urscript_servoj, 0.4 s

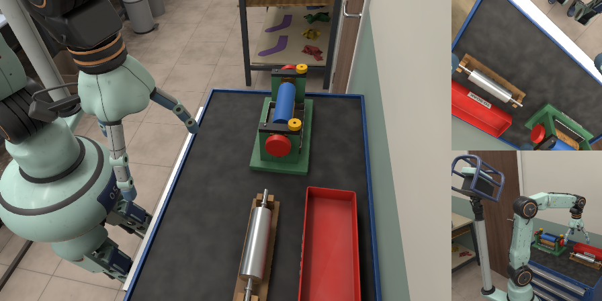R joints 30 1 98 2 77 -121, 359 -197 1241, 0 0 -100, 0 100 0, 142, tips 0 -82 147, 71 41 147, -71 41 147. Torso joints 318. Base. Camera 545 -510 1572, -13 67 -74, 99 6 -12
servoj([0.5271, 0.0257, 1.7167, 0.0388, 1.3361, -2.1065])
rq_move(0)
set_thumb([0.000, -0.082, 0.147])
set_index([0.071, 0.041, 0.147])
set_middle([-0.071, 0.041, 0.147])
set_torso([0.318])
set_base([0.000, 0.000, 0.0000])

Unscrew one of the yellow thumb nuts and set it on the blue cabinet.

servoj([0.5293, 0.0258, 1.7159, 0.0396, 1.3365, -2.1087])
set_base([0.003, 0.013, 0.0000])
